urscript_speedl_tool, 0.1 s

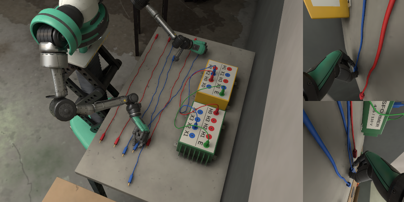R -56 1197 583, -35 60 -72, 90 0 -44, 4, tips 15 34 125, 16 61 125, 6 43 74, -10 40 66, -21 39 60. L 331 1197 1241, 40 61 69, -86 -1 51, 4, tips 15 -33 124, 15 -61 125, 7 -43 74, -10 -40 66, -21 -39 60. Base. Camera 1209, 1 82 58, 100 -1 0

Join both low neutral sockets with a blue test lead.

speedl(in_tool([0.000, 0.000, 0.000, 0.00, 0.00, 0.00]), a=5) # right
rq_move(255) # right
set_thumb([0.000, 0.000, 0.000]) # right
set_index([0.002, 0.010, 0.001]) # right
set_middle([0.000, 0.000, 0.000]) # right
set_ring([0.000, 0.000, 0.000]) # right
set_little([0.000, 0.000, 0.000]) # right
speedl(in_tool([0.000, 0.000, 0.000, 0.00, 0.00, 0.00]), a=5) # left
rq_move(255) # left
set_thumb([0.000, 0.000, 0.000]) # left
set_index([0.000, 0.000, 0.000]) # left
set_middle([0.000, 0.000, 0.000]) # left
set_ring([0.000, 0.000, 0.000]) # left
set_little([0.000, 0.000, 0.000]) # left
set_base([0.000, 0.000, 0.00])
